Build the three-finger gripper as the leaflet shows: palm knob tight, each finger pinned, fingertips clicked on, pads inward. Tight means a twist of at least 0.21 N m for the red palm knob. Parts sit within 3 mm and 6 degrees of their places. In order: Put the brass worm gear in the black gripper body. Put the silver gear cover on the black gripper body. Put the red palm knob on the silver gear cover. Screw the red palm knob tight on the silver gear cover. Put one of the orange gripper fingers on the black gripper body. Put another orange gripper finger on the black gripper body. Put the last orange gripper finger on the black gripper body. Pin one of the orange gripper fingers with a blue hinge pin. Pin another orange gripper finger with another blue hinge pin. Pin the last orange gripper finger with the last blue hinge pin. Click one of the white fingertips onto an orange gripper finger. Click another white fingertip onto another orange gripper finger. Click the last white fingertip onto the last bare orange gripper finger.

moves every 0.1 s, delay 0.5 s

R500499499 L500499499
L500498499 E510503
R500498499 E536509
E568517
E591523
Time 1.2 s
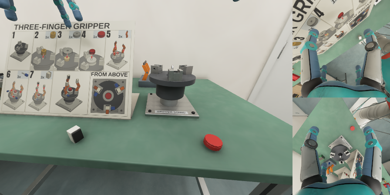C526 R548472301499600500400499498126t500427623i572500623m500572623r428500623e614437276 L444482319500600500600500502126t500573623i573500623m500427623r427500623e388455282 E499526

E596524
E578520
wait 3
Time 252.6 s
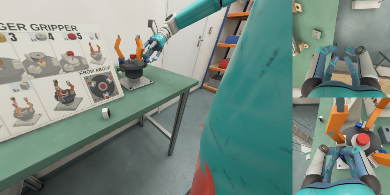C533 R497523375437562453492556583012t500491618i505500617m500517623r484500622e579464351 L367498204499600496599502512023t500518623i518500623m500482623r482500623e393464141 E447533

Rt500491503i511500504m500498498r501500498
Rt500487504i518500506m500505500r494500500
Rt500488504m500506501r493500501
Ri511500503m500506500r493500501
Rm500504500r496500501
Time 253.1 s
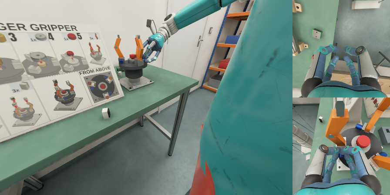C533 R496523374437562453492555583012t500491618i504500617m500517623r484500622e578464351 L367498204499600496599502512023t500518623i518500623m500482623r482500623e392464141 E447533

R501498499t500496501m500501500r499500500
R504498501t500495501
R508497505
R511494508t500499500
R512491508t500501500
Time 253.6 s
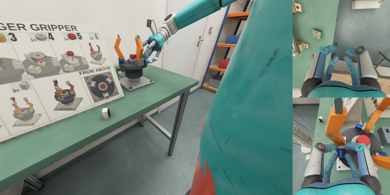C533 R496523374437561453492555583029t500480622i521500622m500522623r478500623e578464351 L367498204499600496599502512023t500518623i518500623m500482623r482500623e392464141 E447533

R513489509
R513488509
R509491505
hold
hold
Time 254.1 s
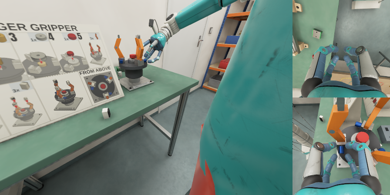C533 R499522376437562453492556583035t500475623i523500623m500523623r476500623e579464351 L367498204499600496599502512023t500518623i518500623m500482623r482500623e393464141 E447533

R500498500
R500499499
R499502494
R498506489
R497507487
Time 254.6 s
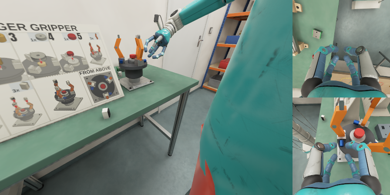C533 R504518380437561453492555583033t500477623i523500623m500523623r476500623e580462350 L367498204499600496599502512023t500518623i518500623m500482623r482500623e392464141 E447533

R497507488
R496504490
R496501493
R496499495
R496498496
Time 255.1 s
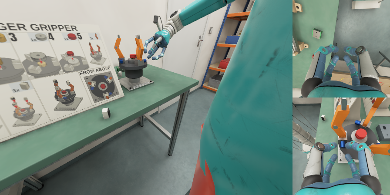C533 R503520378437562453492555583033t500477623i523500623m500523623r476500623e581462350 L367498204499600496599502512023t500518623i518500623m500482623r482500623e393464141 E447533

R498498497
R499498498
hold
hold
Rm500498500
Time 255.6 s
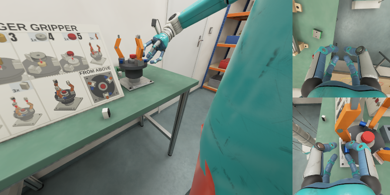C533 R501522373437562453492555583033t500477623i523500623m500523623r476500623e582462350 L367498204499600496599502512023t500518623i518500623m500482623r482500623e393464141 E447533

R501498500
R505498503
R510496507
R514491509
R515487511m500501500
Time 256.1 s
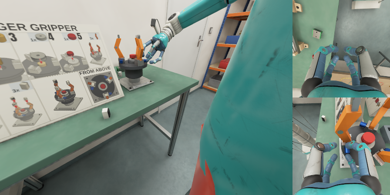C533 R500522373437562453492555583034t500477623i523500623m500524623r476500623e582462350 L367498204499600496599502512023t500518623i518500623m500482623r482500623e392464141 E447533

R515485510
R511488508
R506493504
hold
hold
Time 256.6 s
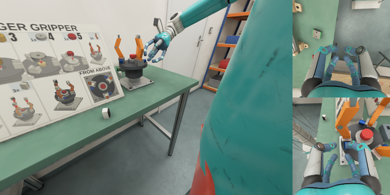C533 R504521375437562453492555583032t500477623i523500623m500523623r476500623e582462349 L367498204499600496599502512023t500518623i518500623m500482623r482500623e393464141 E447533

hold
R504491483504499497500
R507484467508497494500
R506480455511496493500
R502482449512496492500
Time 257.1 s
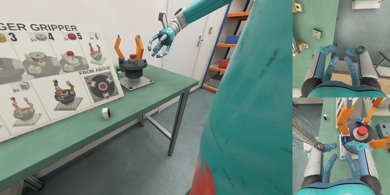C533 R508517379437561453492555583033t500477623i523500623m500523623r476500623e583460349 L367498204499600496599502512023t500518623i518500623m500482623r482500623e393464141 E447533

R494490448512495491500
R487498449511495491500
R479506452511494491500
R473513456511494490500
R468519462510494490500
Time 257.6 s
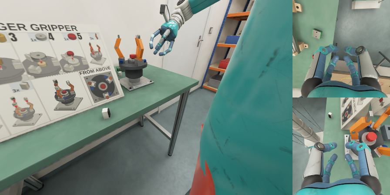C533 R510512367443570458493547588033t500477623i523500623m500524623r476500623e590450343 L367498204499600496599502512023t500518623i518500623m500482623r482500623e392464141 E447533

R465523467510495490500e461538534
R463525470511495490500e447538533
R462525472511494490500e439541529
R463526472511494490500e431540522
R463526473511495490500
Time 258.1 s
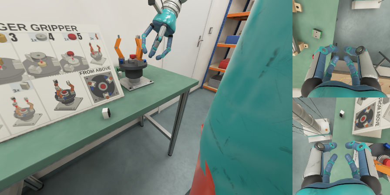C533 R503514341461587470490528595033t500477623i523500623m500524623r476500623e591446341 L367498204498600496599502512023t500518623i518500623m500482623r482500623e392464141 E447533

R463526472510494489500
R464525473509494489500
R471521477507495491500
R479516482506496494500
R489508490 L502498500
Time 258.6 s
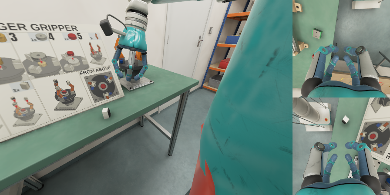C533 R483528324481597485483512598034t500477623i523500623m500524623r476500623e562467356 L367498204498600496599502512023t500518623i518500623m500482623r482500623e393464141 E447533

R497501496501499499500
hold
hold
R503506499499502501500
R504513499499503501500
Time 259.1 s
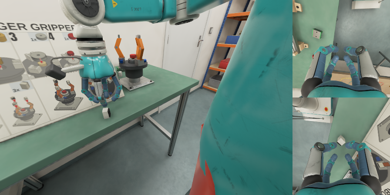C533 R468540313498600498476501597034t500477623i523500623m500524623r476500623e527480353 L367498204499600496599502512023t500518623i518500623m500482623r482500623e393464141 E447533

R504514499
R503512499500501500500
R501511499
R501510499
R501506500
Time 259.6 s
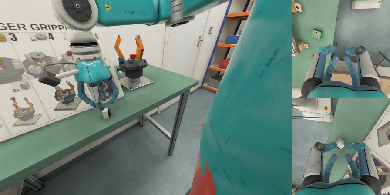C533 R466543311500600500475500597034t500477623i523500623m500524623r476500623e526481353 L367499204499600496599502512023t500518623i518500623m500482623r482500623e393464141 E447533

hold
hold
hold
R500497499t500505500i496500500m500495500r505500500
R499495499
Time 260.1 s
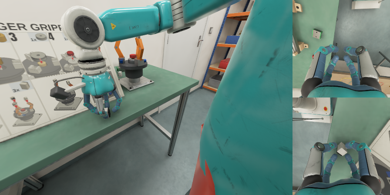C533 R467550311500600499478501597034t500477623i523500623m500524623r476500623e527486352 L367498204499600496599502512023t500518623i518500623m500482623r482500623e393464141 E447533

Rt500505500i496500500m500495500
Rt500505500i496500500m500494500r505500500
Rt500505500i496500500m500495500r505500500
Rt500505500i496500500m500494500r505500500
Rt500505500i496500500m500494500r505500500
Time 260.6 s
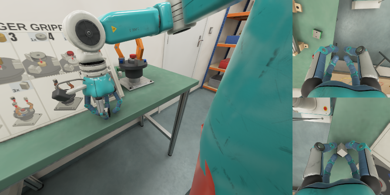C533 R467551311500600499477501597032t500477623i522500623m500523623r477500623e527486352 L367498204499600496599502512023t500518623i518500623m500482623r482500623e392464141 E447533

R501497499t500500499i495500500m500499499r505500500
R501488499t500504498i496500498m500493497r505500498
R500479500t500511494i487500493m500484491r514500492
R500473500t500517491i479500487m500476486r522500486
R501473499t500518490i477500486m500474484r524500485
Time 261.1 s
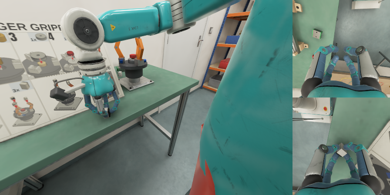C533 R467551311500600499477501597018t500485624i516500623m500516624r484500623e526486352 L367498204499600496599502512023t500518623i518500623m500482623r482500623e393464141 E447533

R501482500t500517490m500475484r523500485
hold
hold
hold
R502486512498500503500
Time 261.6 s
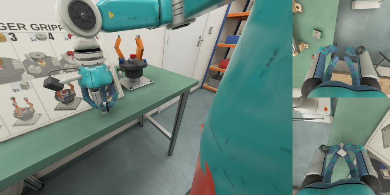C533 R467545311500600499477501597015t500486623i515500623m500515624r486500623e526482353 L367498204499600496599502512023t500518623i518500623m500482623r482500623e393464141 E447533

R504474525495501505500
R506467533493501507500
R507465536492501508500
R506463538492501508500
R506462538492501508500
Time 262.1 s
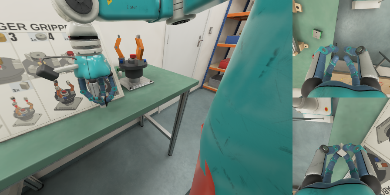C533 R467540311500600499477501597014t500487623i514500622m500514623r486500623e526480353 L367498204499600496599502512023t500518623i518500623m500482623r482500623e393464141 E447533

R506462538492501508500
R506463538492501508500
R506463538492501507500
R506463538492502507500
R505464539492502508500
